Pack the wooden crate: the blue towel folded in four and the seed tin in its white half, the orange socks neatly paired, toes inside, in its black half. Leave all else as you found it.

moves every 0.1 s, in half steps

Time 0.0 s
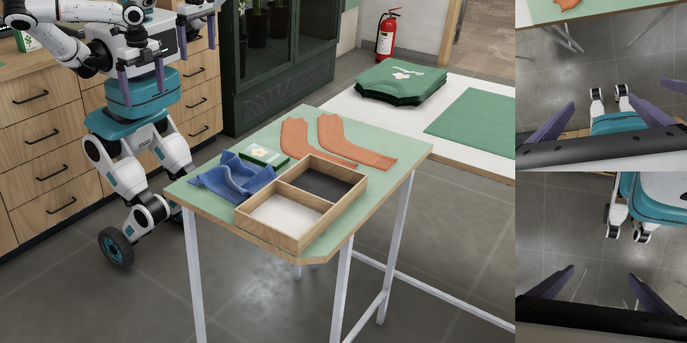C533 R407662608500600500562500579128e335588589 L446645661500600500438500422128e482591726

hold
B500500497
B500500488
B500500476
B500500464
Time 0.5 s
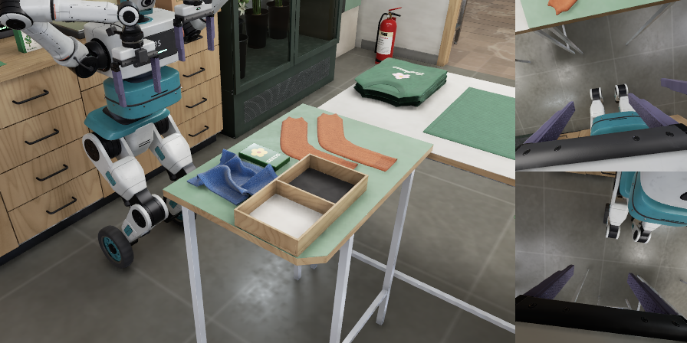C533 R403662607500600500566500575128e331588591 L444645658500600500434500425128e483591722

B500500453
R498500500 B500500444
L498500498 B500500436
B500500430
B500500426
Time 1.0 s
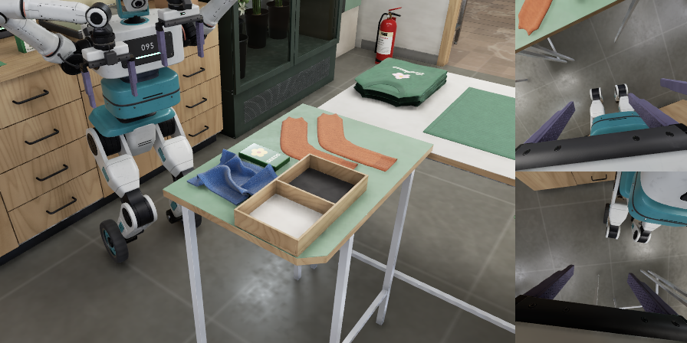C533 R381662603500600500581500558128e309588604 L433645643500600500418500442128e486591698

B500500423
R498500500 B500500423
B500500425
B500500428
B500500434
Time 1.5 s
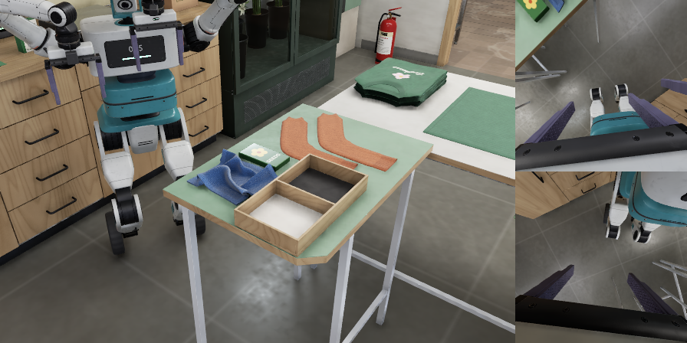C533 R354662607500600500594500533128e285588628 L416645630500600500405500467128e482591668

B500500441
R502500500 B500500450
B500500460
L502500500 B500500471
B500500483
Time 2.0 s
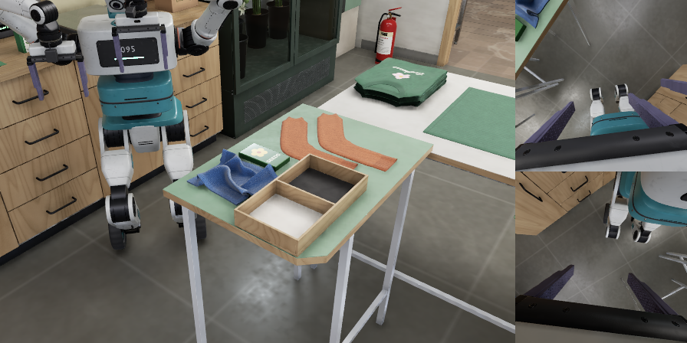C533 R341662611500600500598500518128e274588645 L405645625500600499402500483128e475591650

R502500498 B501500495
B507500505
L502500500 B517500514
B528501523
B537501531
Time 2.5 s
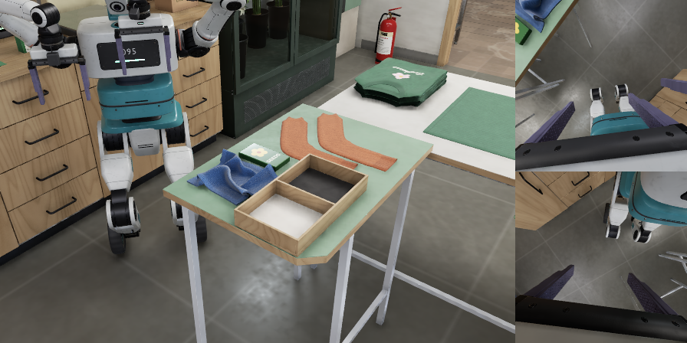C533 R347662601500600500598500522128e277588635 L410645618500600499402500478128e478591646

B546501538
R502500500 B553502544
B559503548
B563503552
B566503555
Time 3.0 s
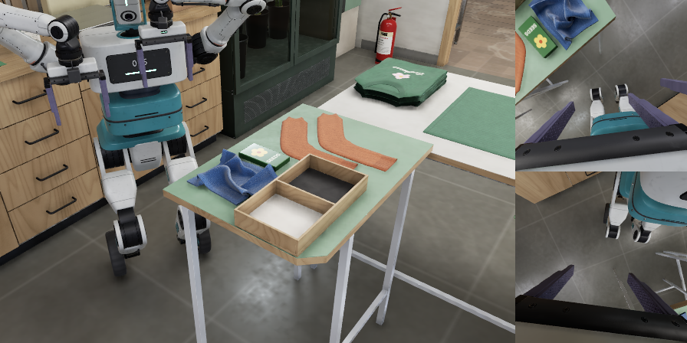C533 R372662567500600500592500539128e297588591 L432645595500600499408500461128e492591635

B567503556
B566504555
B563504552
B559503549
L500500502 B554502545
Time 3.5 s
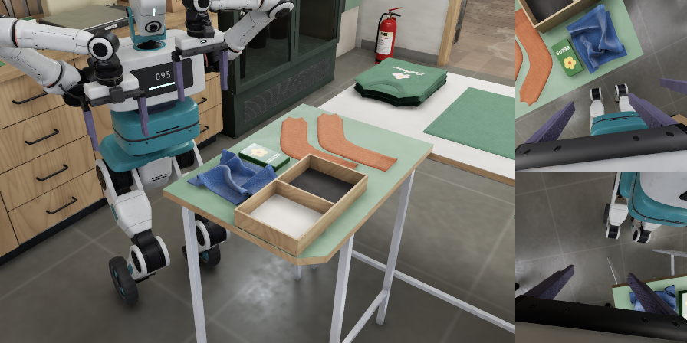C533 R408662535500600500582500557128e330588542 L460645574500600500418500443128e512591626

B547501539
B538501532
B529501524
B519501516
R498500500 L498498500 B508500507
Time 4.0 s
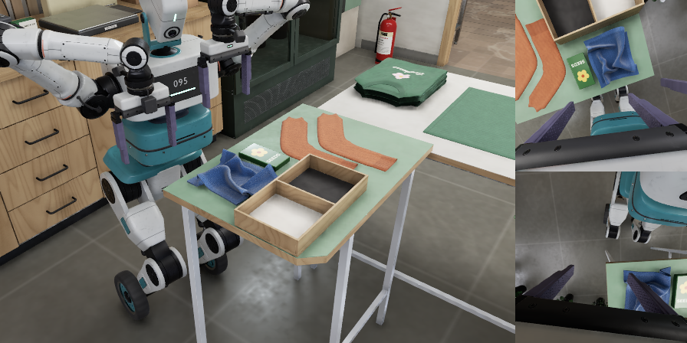C533 R427663522500600500577500564128e352588519 L476645566500600500423500436128e524591622

hold
hold
hold
hold
hold
hold
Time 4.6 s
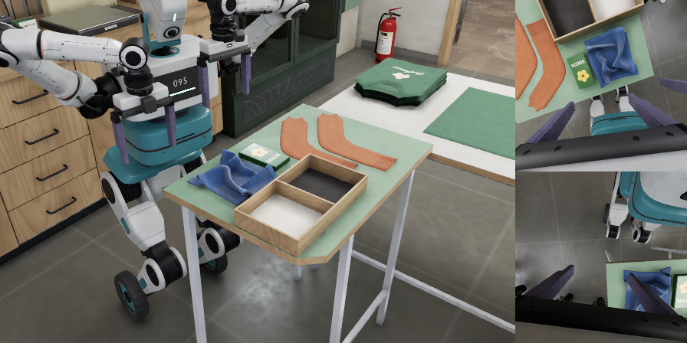C533 R426662522500600500577500564128e351588519 L475645566500600500423500436128e523591622

hold
R498498496500502500500
R493496493500508498500
R489494485500514496500
R484492479500520496500
R480488474500528494500
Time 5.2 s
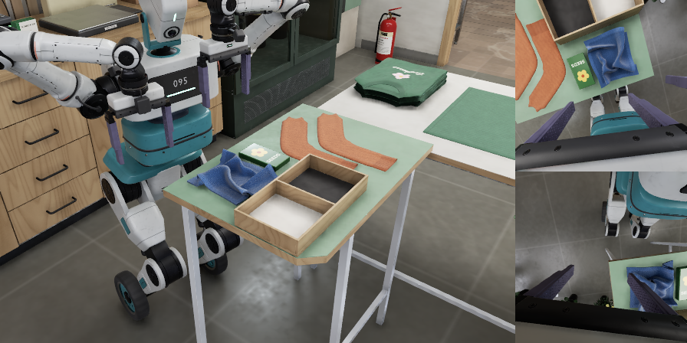C533 R424661519502600500583498556128e347590519 L475645566500600500423500436128e523591622

R475486470499534492500
R471488468501538490500e451522514
R467490467503542490500e447528514
R465490467507546487500e445538511
R463494469509548487500e444548507
